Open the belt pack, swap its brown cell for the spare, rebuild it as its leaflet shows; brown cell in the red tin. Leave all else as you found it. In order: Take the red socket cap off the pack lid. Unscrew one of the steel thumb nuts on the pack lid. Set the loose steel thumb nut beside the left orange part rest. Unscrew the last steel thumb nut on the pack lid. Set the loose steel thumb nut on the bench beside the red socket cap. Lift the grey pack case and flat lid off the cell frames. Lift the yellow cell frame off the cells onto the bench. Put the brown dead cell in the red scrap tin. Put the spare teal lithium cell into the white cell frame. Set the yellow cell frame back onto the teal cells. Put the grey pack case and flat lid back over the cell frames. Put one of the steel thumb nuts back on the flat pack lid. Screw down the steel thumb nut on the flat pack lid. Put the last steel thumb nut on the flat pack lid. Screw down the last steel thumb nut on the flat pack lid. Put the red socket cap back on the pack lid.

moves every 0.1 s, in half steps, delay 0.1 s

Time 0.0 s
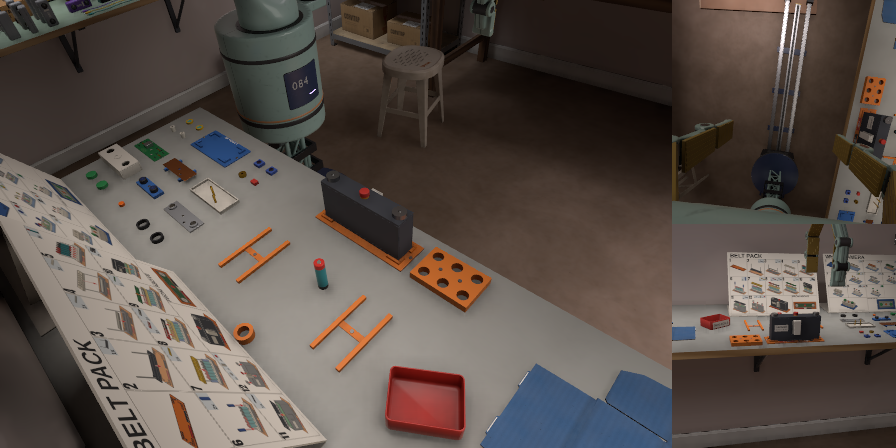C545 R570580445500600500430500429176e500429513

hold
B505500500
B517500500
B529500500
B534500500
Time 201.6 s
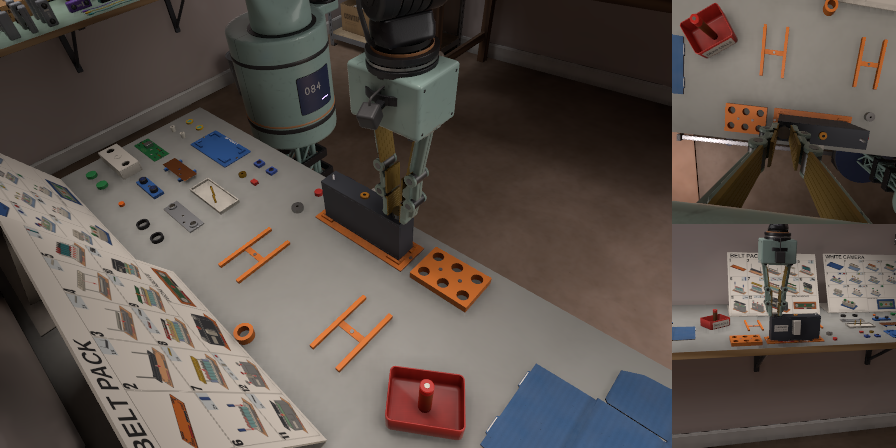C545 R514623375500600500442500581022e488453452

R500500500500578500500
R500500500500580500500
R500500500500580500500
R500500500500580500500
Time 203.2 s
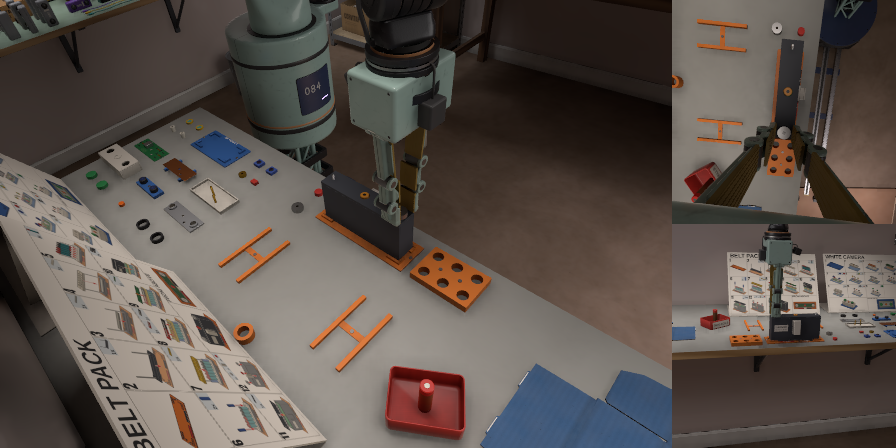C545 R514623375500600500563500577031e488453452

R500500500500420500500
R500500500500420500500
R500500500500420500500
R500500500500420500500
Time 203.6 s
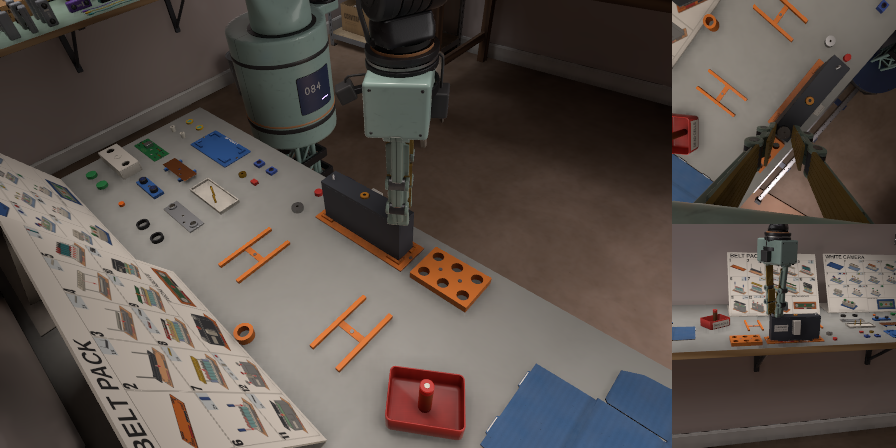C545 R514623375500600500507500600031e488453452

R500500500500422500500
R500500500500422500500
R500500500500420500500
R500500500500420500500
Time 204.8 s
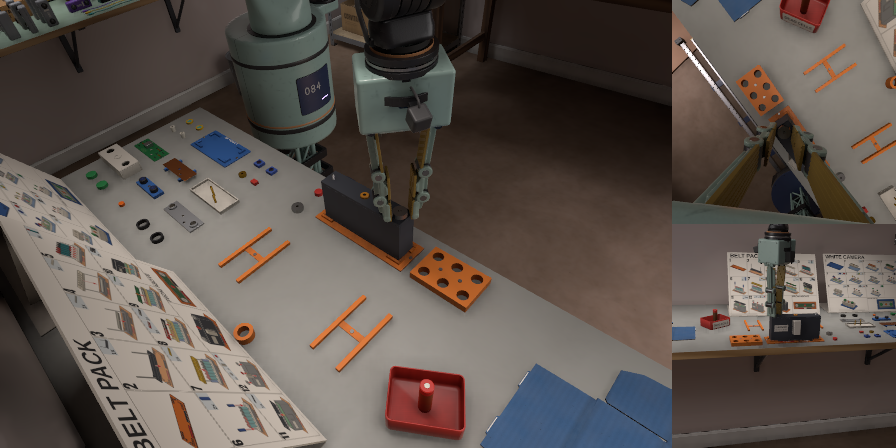C545 R515623375500600500402500480031e487453452

R500500500500420500500
R500500500500422500500
R500500500500422500500
R500500500500422500500
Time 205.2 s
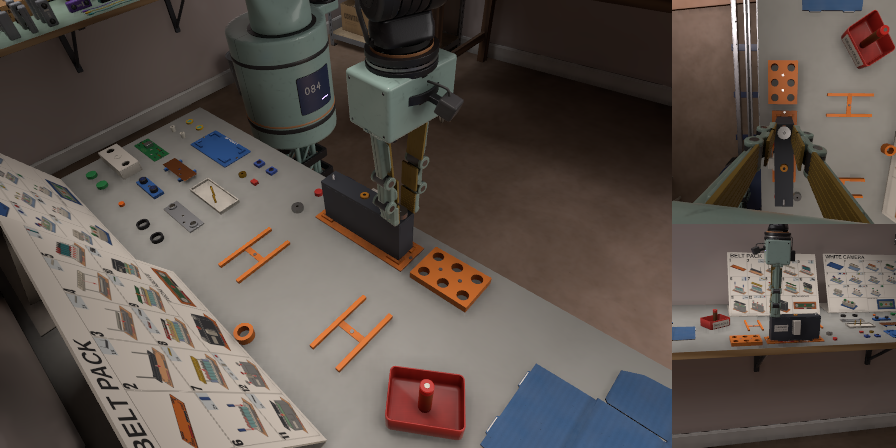C545 R515623375500600500426500433031e488453452

R500500500500420500500
R500500500500420500500
R500500500500422500500
R500500500500422500500
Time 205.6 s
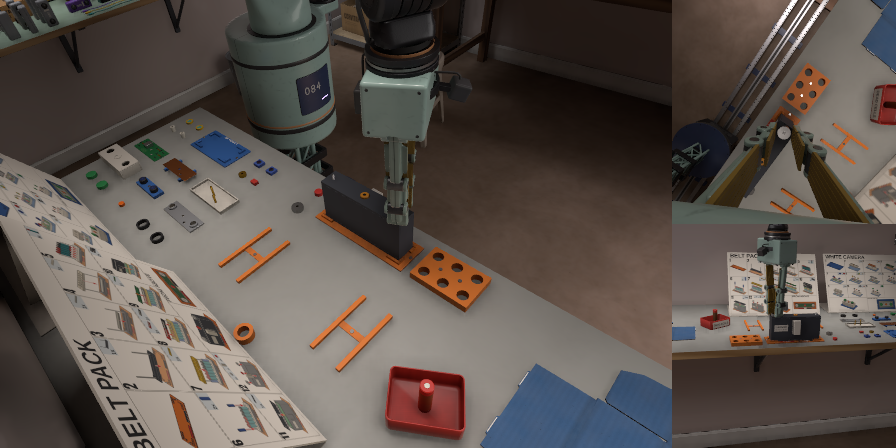C545 R515623375500600501486501401031e488453452

R500500500500420500500
R500500502500420500500
R500500502500422500500
R500500500500422500500
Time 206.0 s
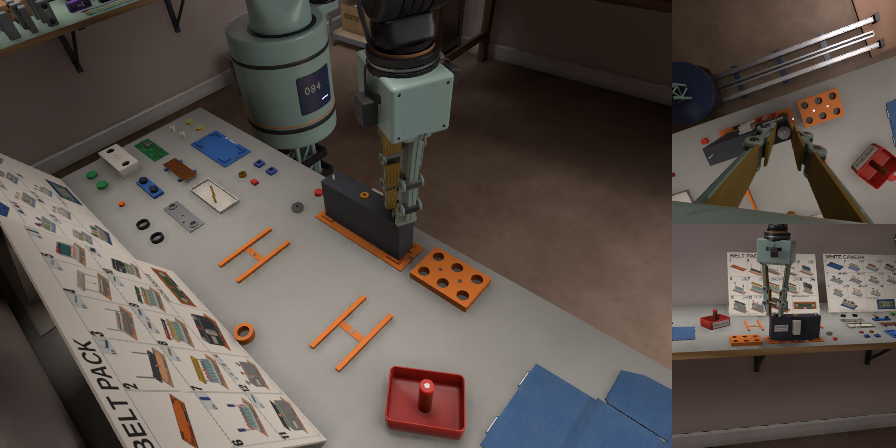C545 R515623375500600501546501411031e488453452

R500500498500422500500
R500500500500422498500
R500500500500422498500
R500500500500422500500
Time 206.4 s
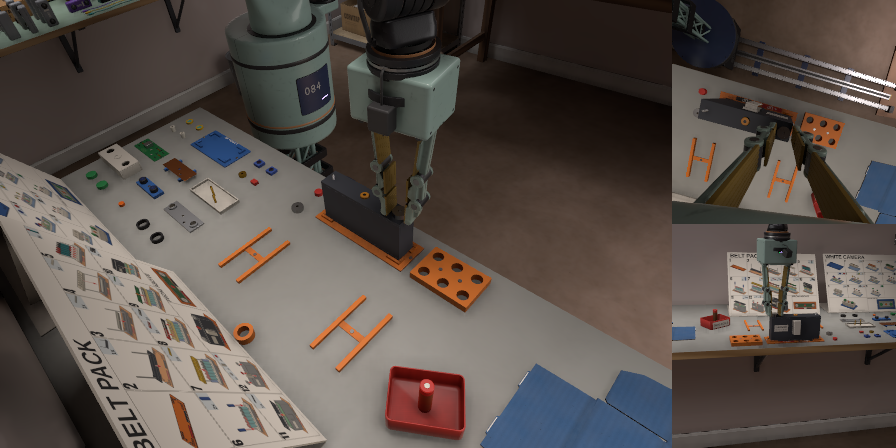C545 R515623375500600500589500453031e488453452

R500500500500438500500
R500500500500460500500
R498500500500482500500
hold
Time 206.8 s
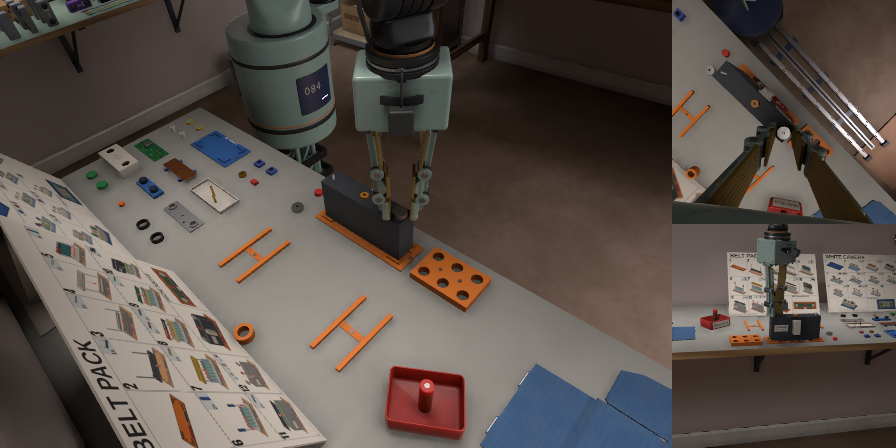C545 R515623375500600500600500493031e488453452

R500500500500500500500
R500500500500500500480
R500502500
hold
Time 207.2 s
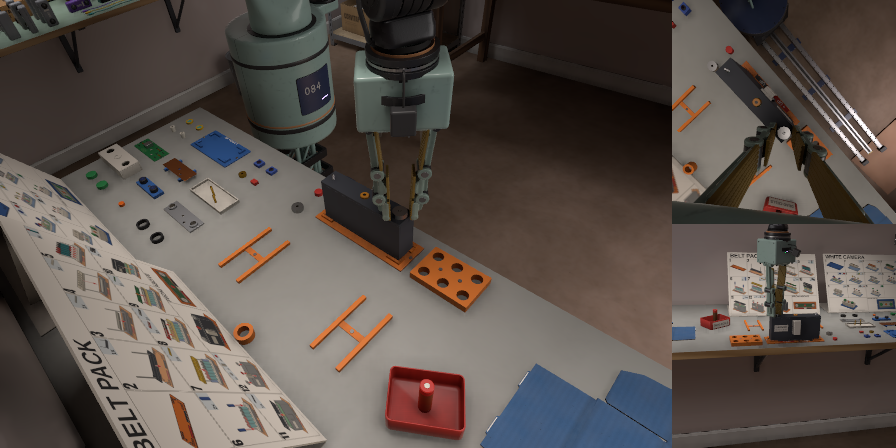C545 R514623375500600500600500493026e488453452

hold
hold
hold
hold
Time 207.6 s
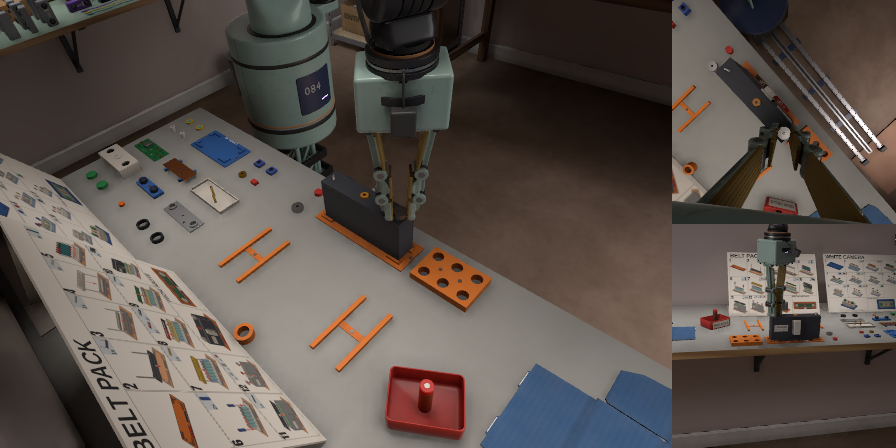C545 R514623375500600500600500493022e488453452

hold
R500500500500534500500
R500500500500568500500
R500500500500580500500
R500500500500580500500
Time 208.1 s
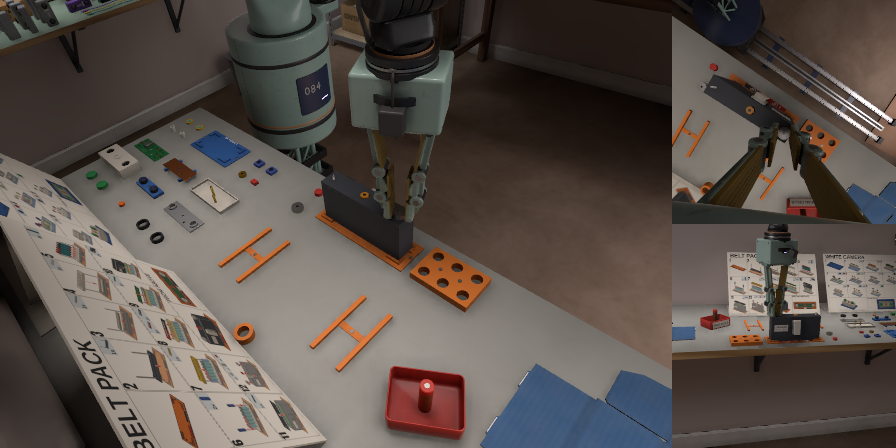C545 R515623375500600500592500461022e488453452

R500500500500578500500
R500500500500578500500
R500500500500580500500
R500500500500580500500
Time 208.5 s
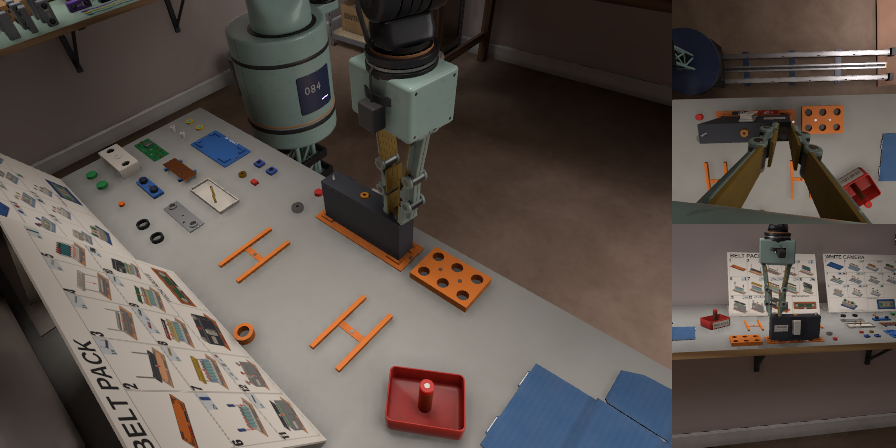C545 R515623375500600500546500411022e488453452

R500500500500578500500
R500500500500578500500
R500500500500580502500
R500500500500580502500
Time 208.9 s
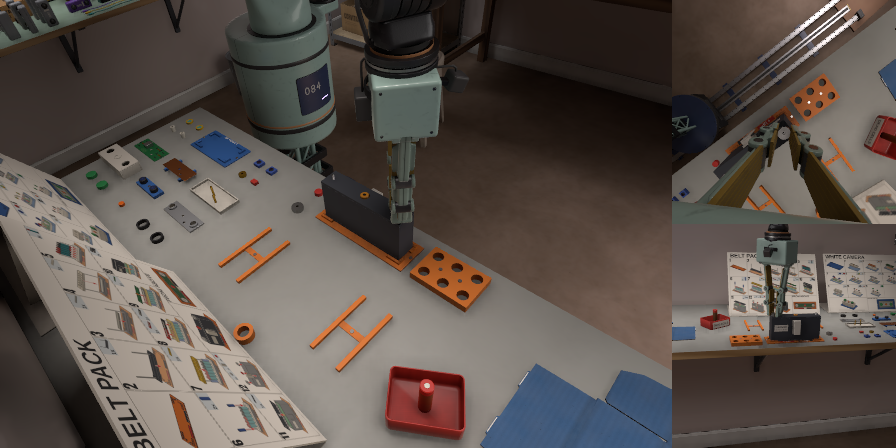C545 R515623375500600500486500401022e488453452

R500500500500578500500
R500500500500578500500
R500500500500580500500
R500500502500580500500
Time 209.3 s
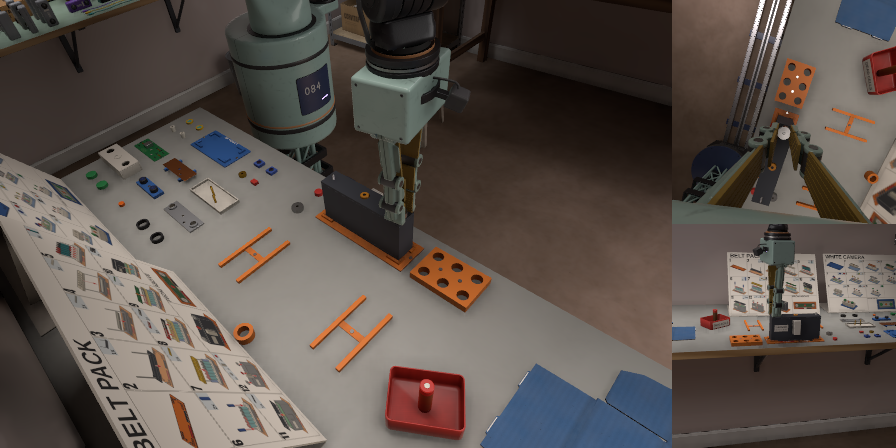C545 R515623375500600500431500427022e488453452

R500500502500578500500
R500500500500578500500
R500500500500580500500
R500500500500580500500
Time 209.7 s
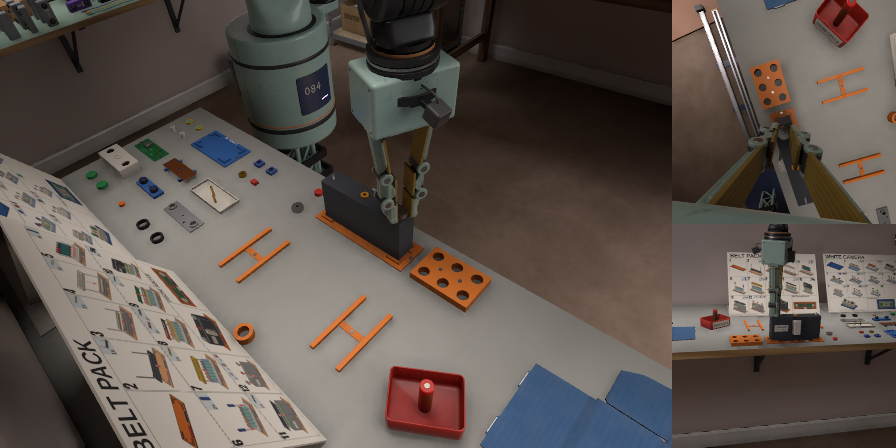C545 R515623375500600500402500480022e488453452

R500500500500580500500
R500500500500578500500
R500500500500578500500
R500500500500580500500
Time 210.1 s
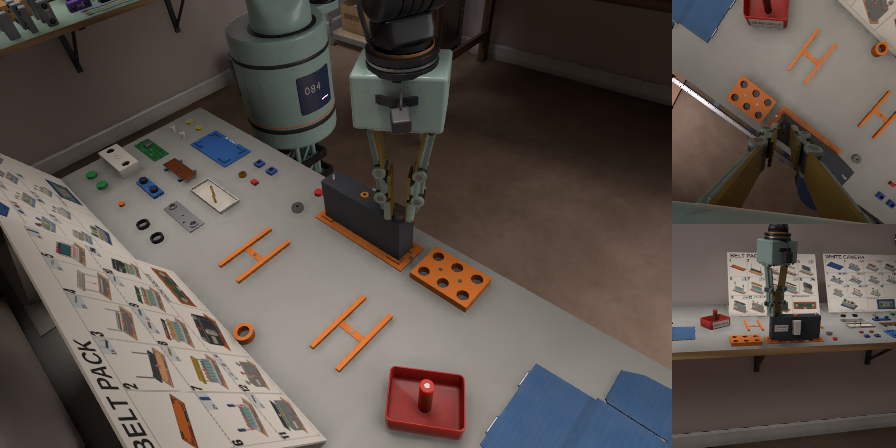C545 R514623375500600500408500540022e488453452

R500500500500580500500
R500500500500578500500
R502500500500578500500
R502500500500580500500
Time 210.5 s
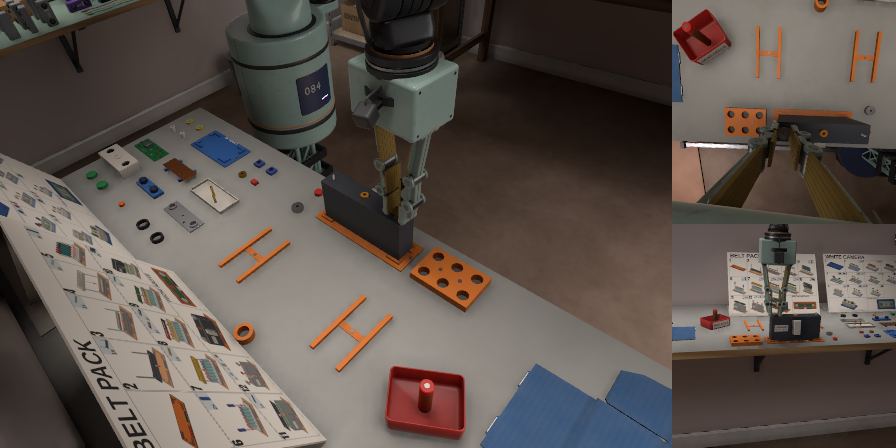C545 R514623375500600500448500585022e488453452

R502500500500580500500
R500500500500578500500
R500500500500580498500
R500500500500580498500
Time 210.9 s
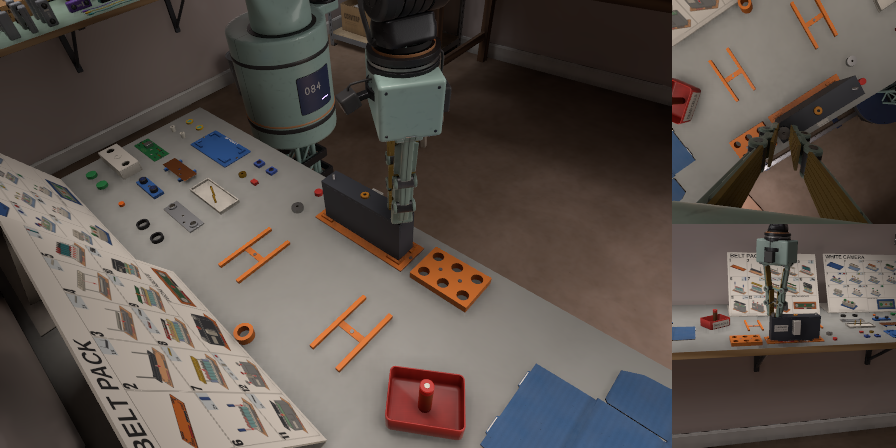C545 R514623375500600500506500600022e488453452

R502500500500566500500
R500500500500486500500
hold
hold
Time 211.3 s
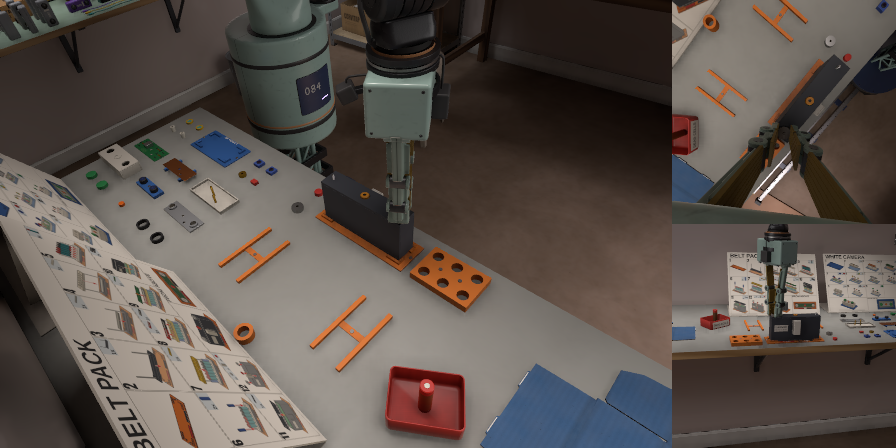C545 R514623375500600500517500599022e488453452

hold
hold
R500500500500498500514
hold
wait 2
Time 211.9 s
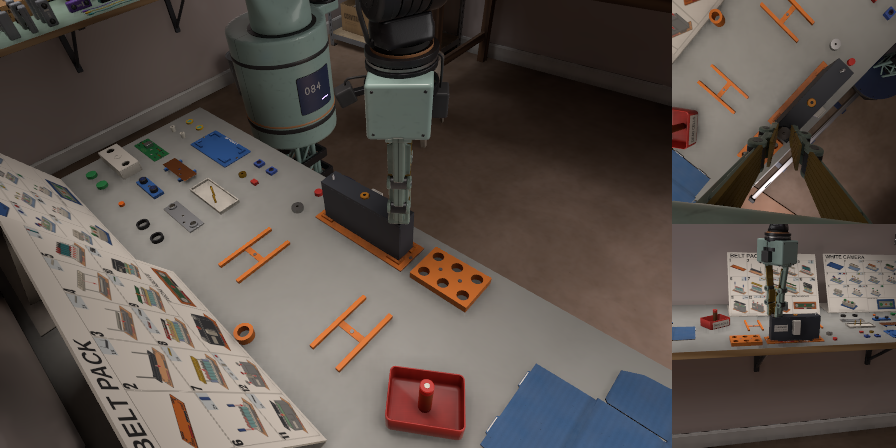C545 R514623375500600500516500599036e488453452

hold
hold
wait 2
R500476500
R498454502500494500504
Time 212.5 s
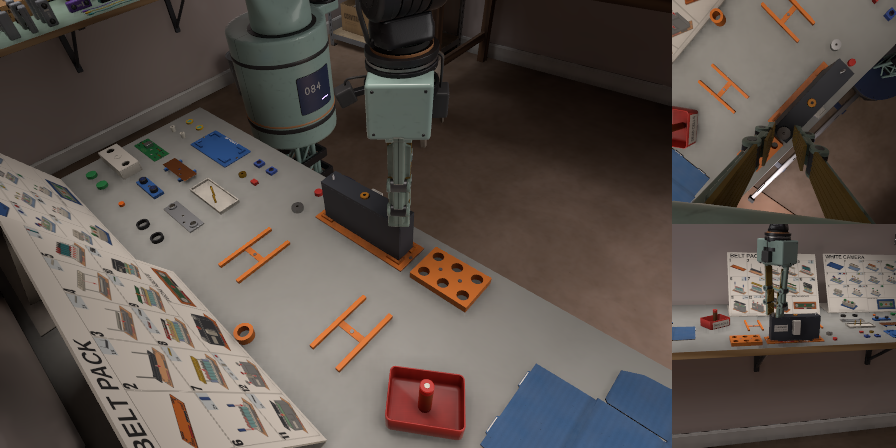C545 R514621375500600500516500599036e487452453

R493452507500472500500
R483466512500446502500
R468476522502434502500
R453476532502434500500
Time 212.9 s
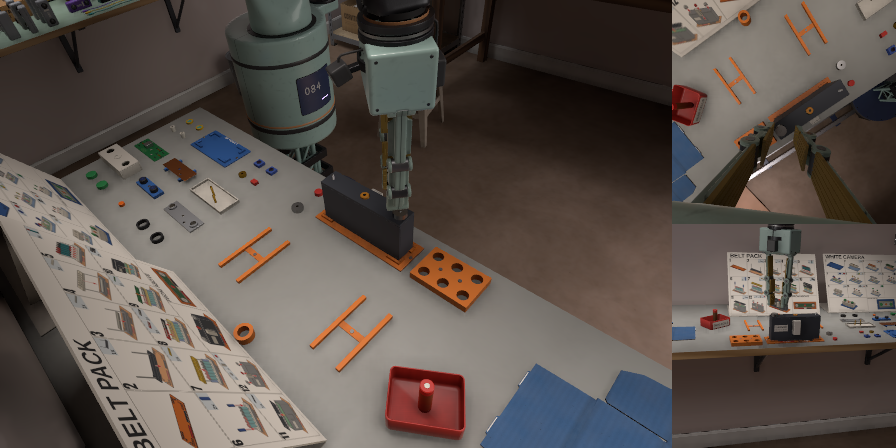C545 R512613377500600499487501599040e485448457

R440484539502434500500
R433490546500434500500
R426496553502434502500
R422502555502434502500
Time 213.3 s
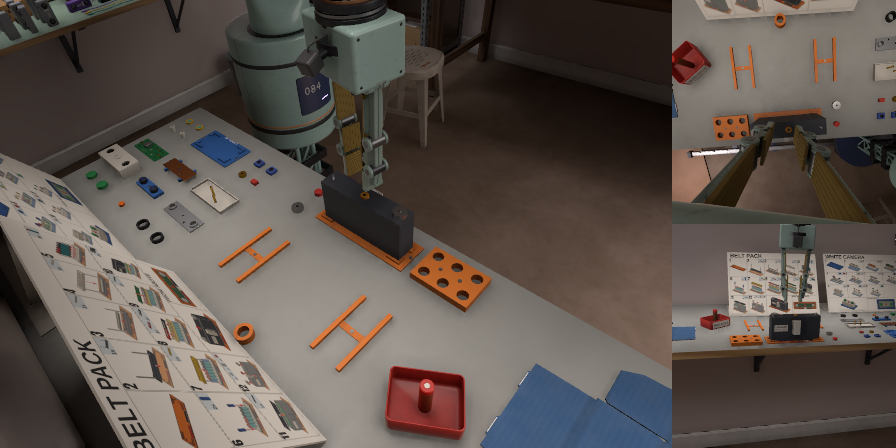C545 R496610387501600499435501576040e475439466

R420508553502434502500
R420514555502436504500
R424520553502436504500
R429526548502434504500
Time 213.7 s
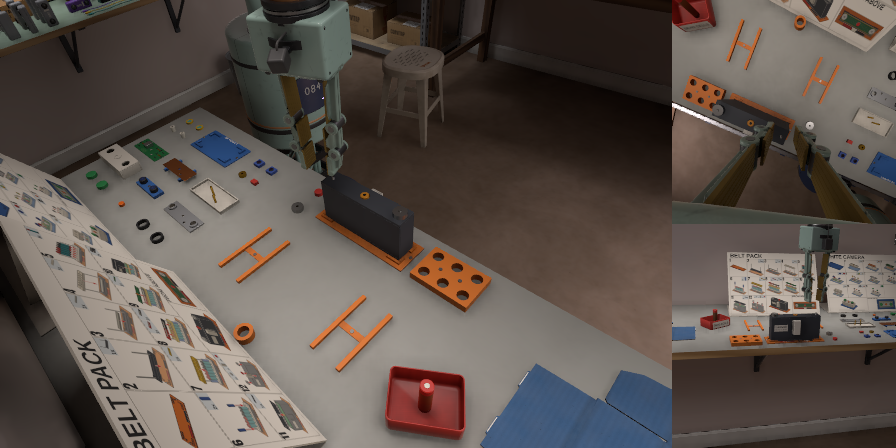C545 R479613399501600499406501535040e466434470

R438534541502434504500
R450540534502434504500
R465546524502434504500
R478552517502438504500
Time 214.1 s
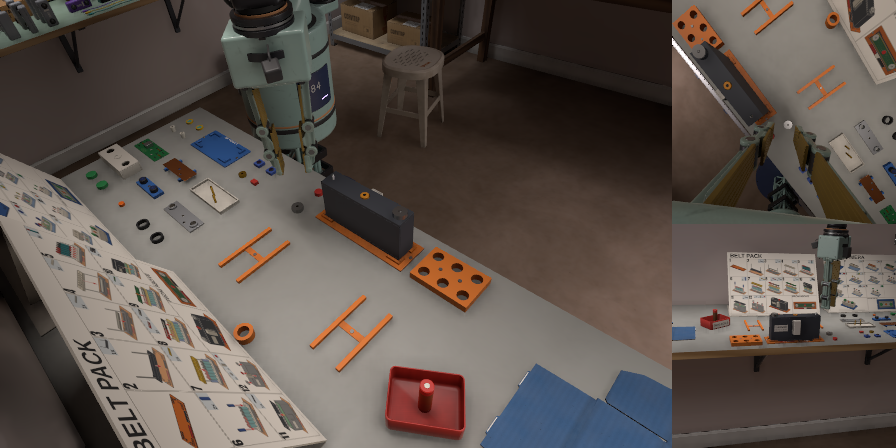C545 R468620407501600499400501491040e461435469

R491558507500462502500
R496560502500488502500
R500552498
R502540500
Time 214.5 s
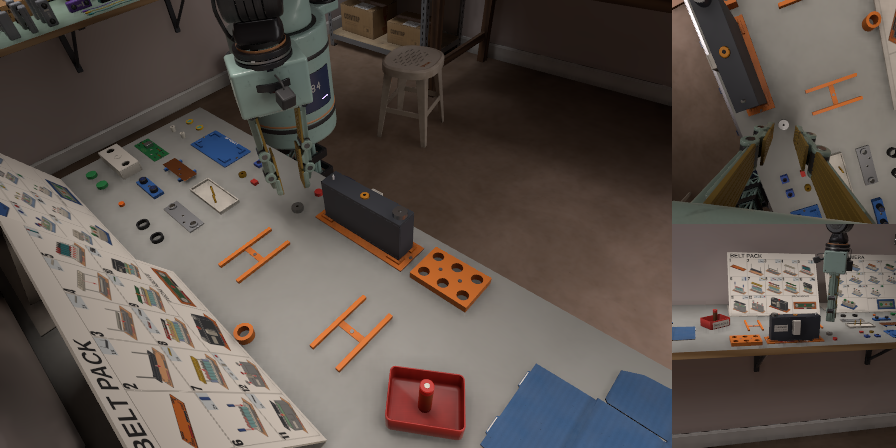C545 R465633408500600500405500468040e460441460

R500520500
hold
R500500500
R500500500
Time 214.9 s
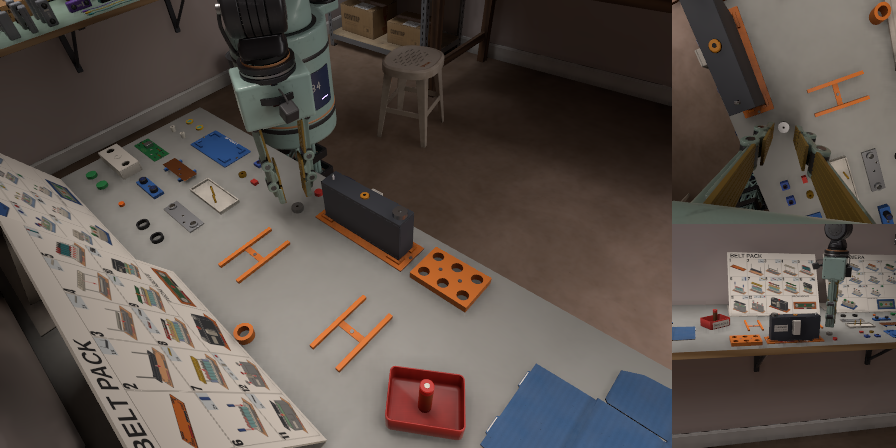C545 R466637408500600500405500468040e461445456

hold
hold
R500516500
R500534500
R500540500
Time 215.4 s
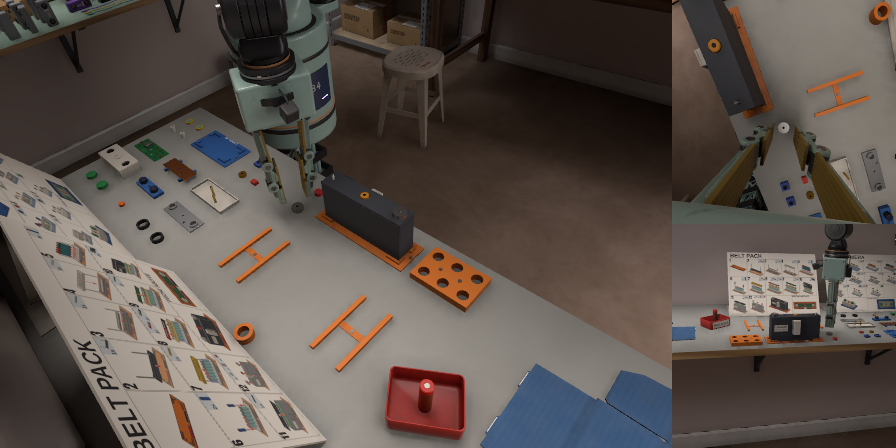C545 R466638408500600500405500468040e461445455

R500534502
R500524500
R500514500
hold
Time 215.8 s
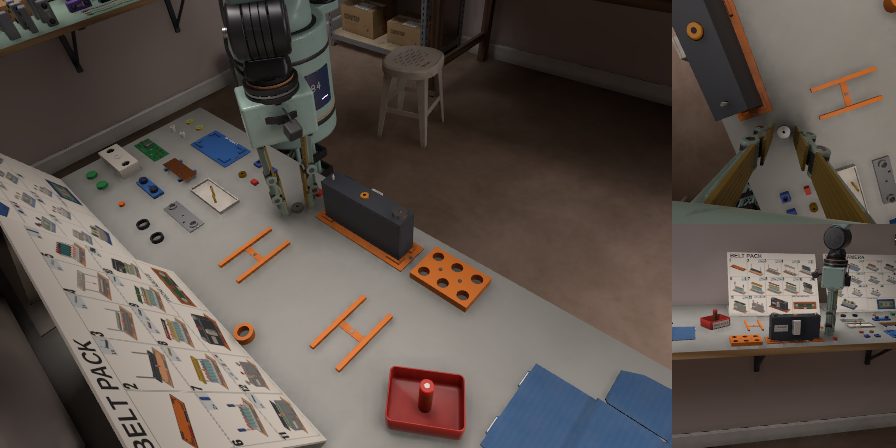C545 R466646408500600500405500468040e462451449

hold
R500500500500500500477
hold
hold
hold
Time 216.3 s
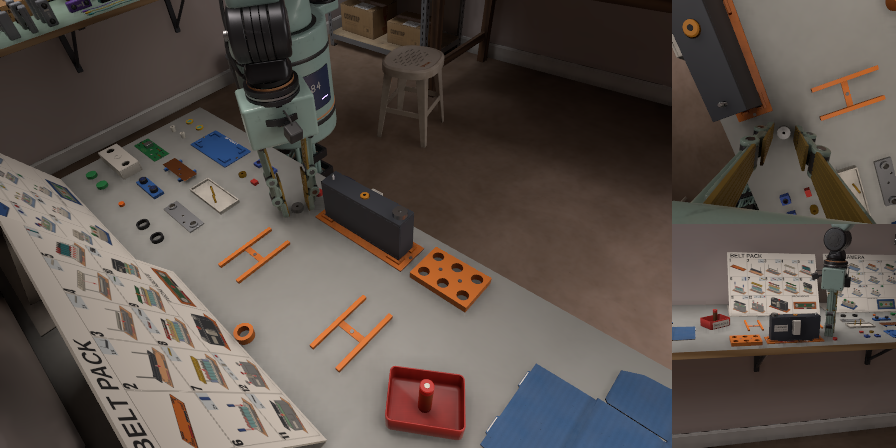C545 R466646408500600500405500468035e462451448

hold
hold
hold
R500500500500500500493
R500500500500500500504
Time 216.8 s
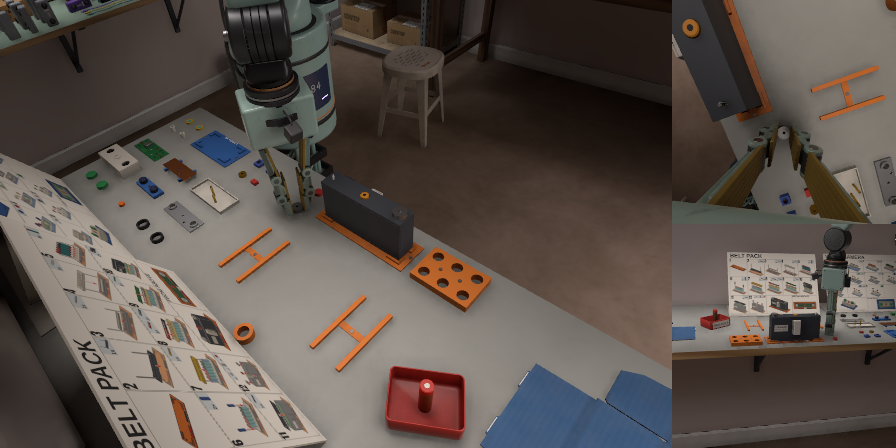C545 R466646408500600500405500468022e462451448

hold
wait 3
R500494500
R502484500500494500500
R510454499500468500500
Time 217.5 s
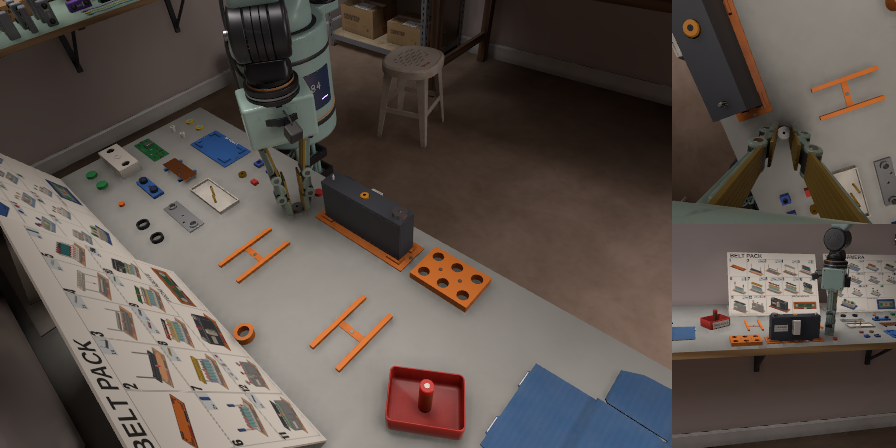C545 R466645408500600500405500468022e462450450

R519424494500442500500
R531404492500434500500
R539402488502436500500
R547402485502438500500
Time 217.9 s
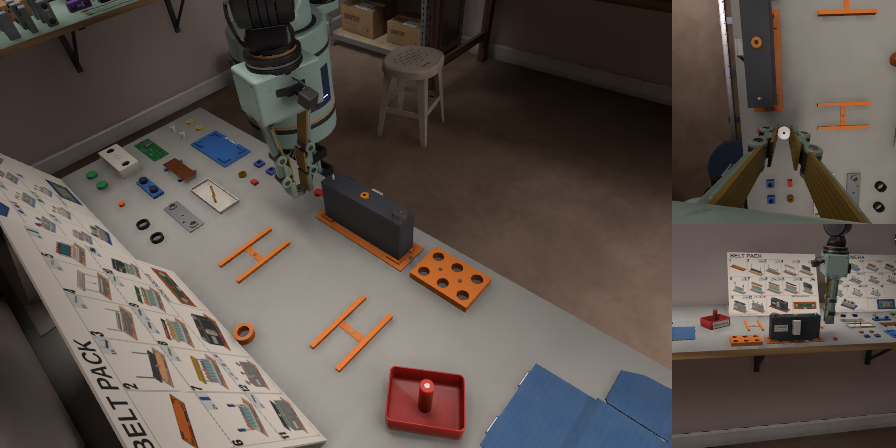C545 R471628407500600499427499432022e464438464

R549406484502436500500
R551412484502432500500
R549424484502430498500
R539452488502428498500
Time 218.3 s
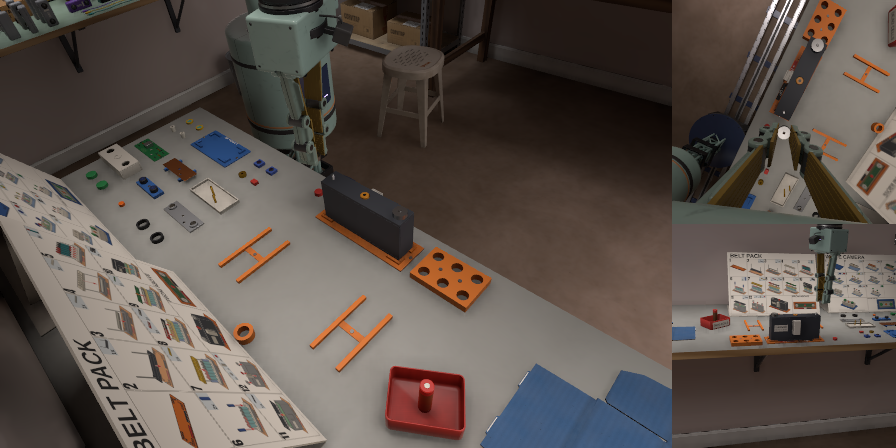C545 R481608403499600499469499405022e468430477

R527480491502432498500
R513502492500458498500
R504510498
R500508500
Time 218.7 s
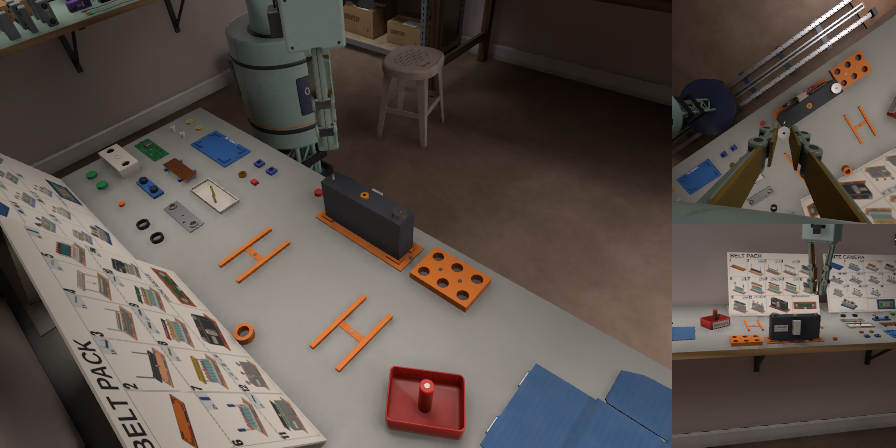C545 R486604402500600500509500400022e469431477

hold
R500500500500500500500
hold
hold
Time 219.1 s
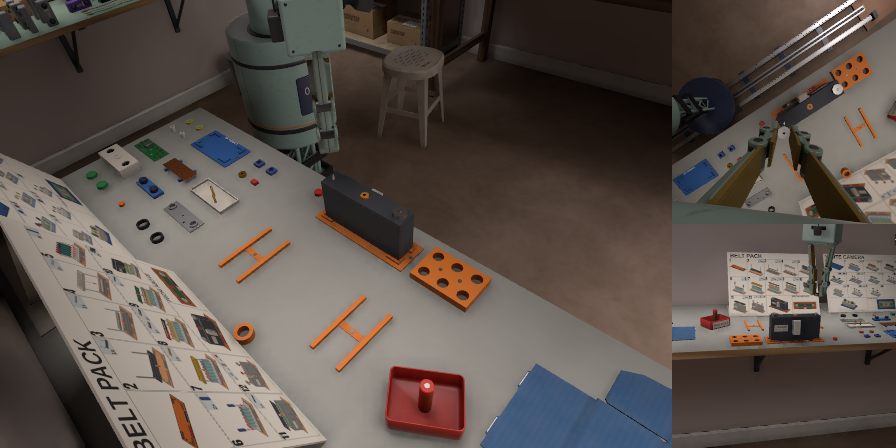C545 R486605402500600500509500400022e469431477

hold
hold
R500528500
R500558500
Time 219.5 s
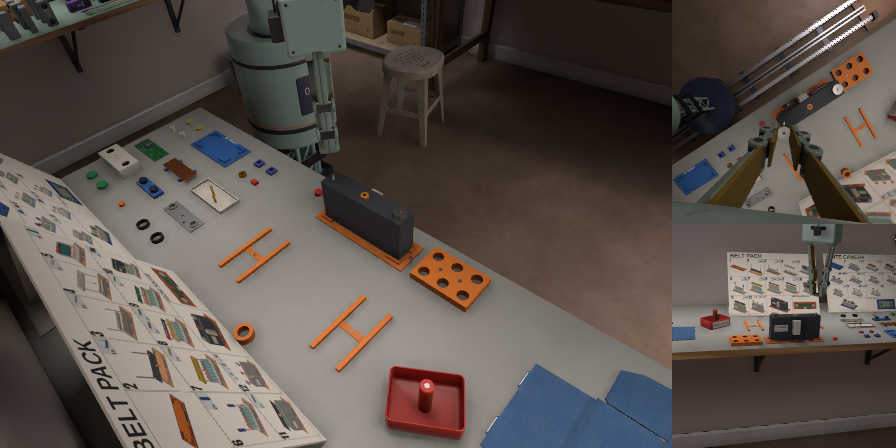C545 R486607402500600500509500400022e470432475

R502570498
R500556500
R500532502
R500510502
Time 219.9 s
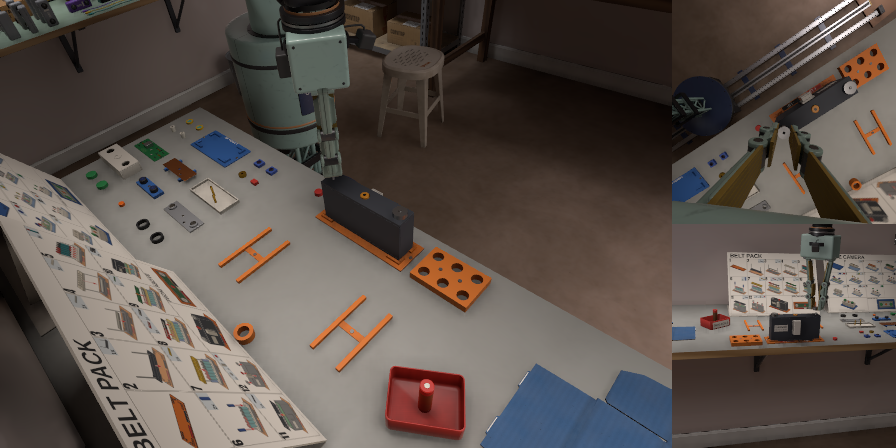C545 R486619402500600500509500400022e472437467

hold
hold
hold
R500504500
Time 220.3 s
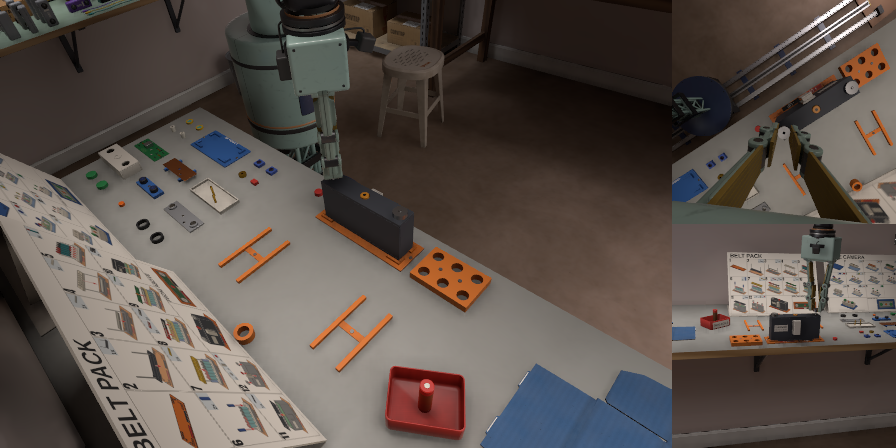C545 R487619402500600500509500400022e472437467

R500508500
R500510500
R500510500
R500510500
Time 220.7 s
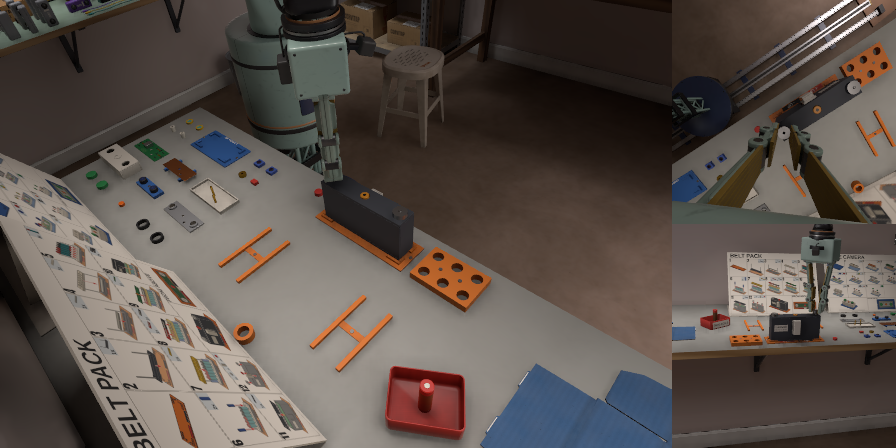C545 R487621402500600500509500400022e472438466

R500508500
R500500500
hold
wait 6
R500502500500506500500
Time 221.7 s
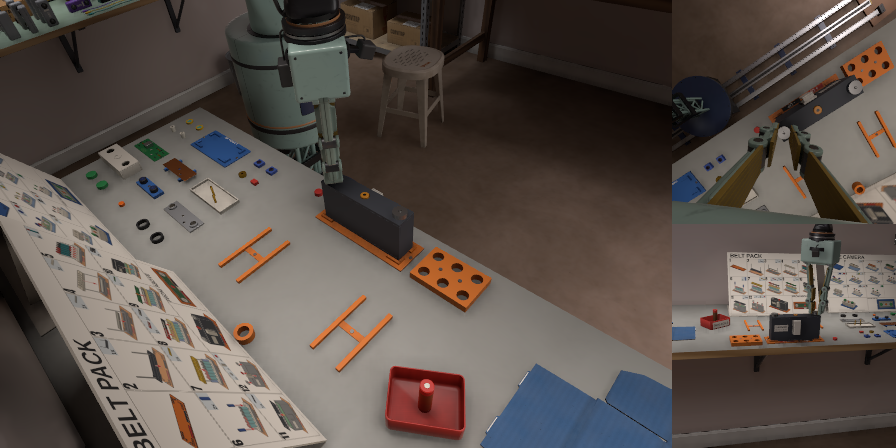C545 R487622402500600500509500400022e472439465

R500502500500534500500
R500502500500562500500
R500502500500576500500
R500502500500580500500
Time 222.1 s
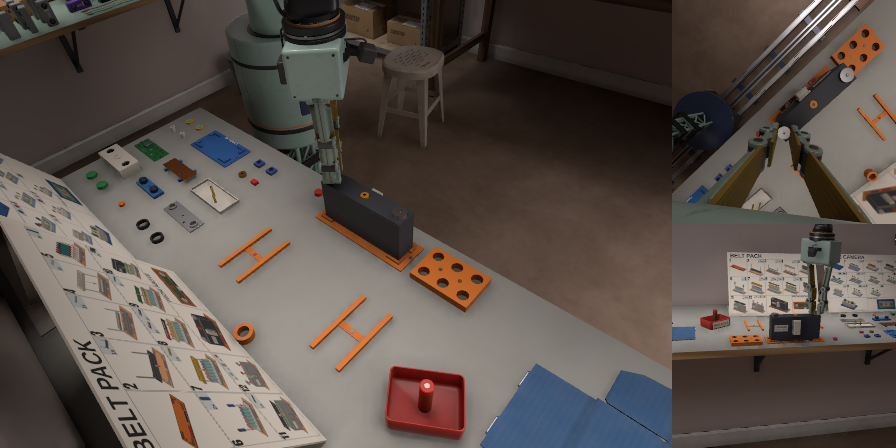C545 R487622402500600500477500403022e472439465

R500502500500580500500
R500502500500578500500
R500502500500578500500
R500502500500578500500
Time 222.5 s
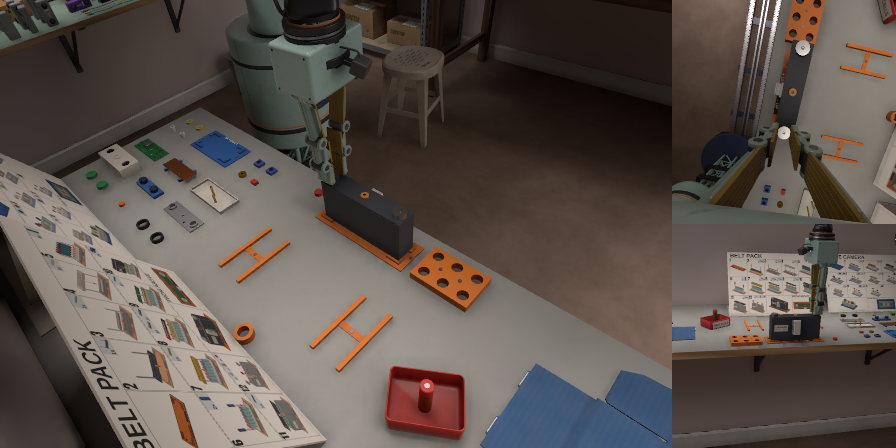C545 R487622402500600500425500434022e472439465

R500502500500580500500
R500502500500580500500
R500502500500578500500
R500500500500578500500
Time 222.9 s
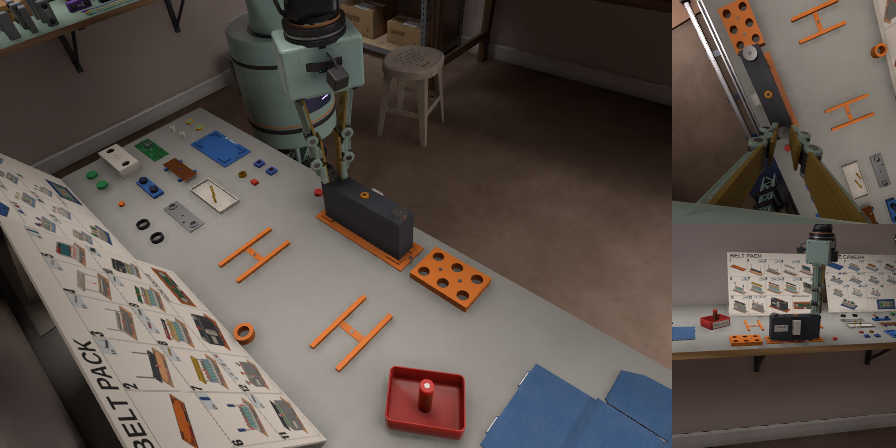C545 R487622402500600500401500488022e472439465

R500500500500578500500
R500500500500578500500
R500500500500578500500
R500500500500578500500
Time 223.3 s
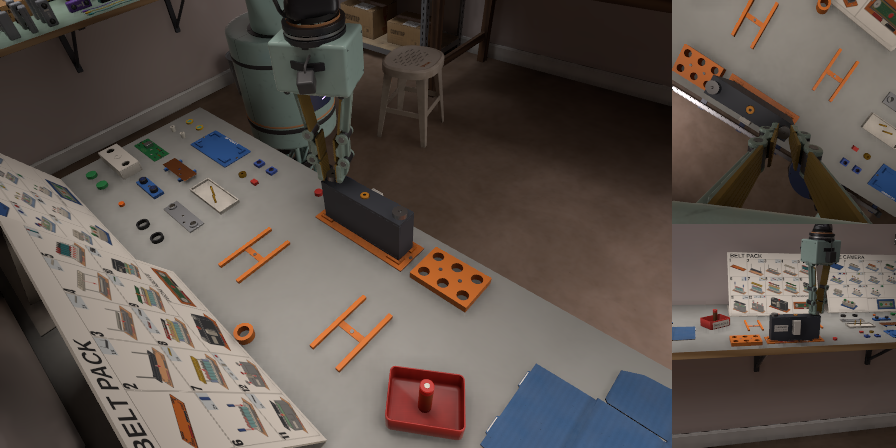C545 R486622402500600500408500540022e472439465

R500500500500578500500
R500500500500578500500
R500500500500576500500
R500500500500576500500
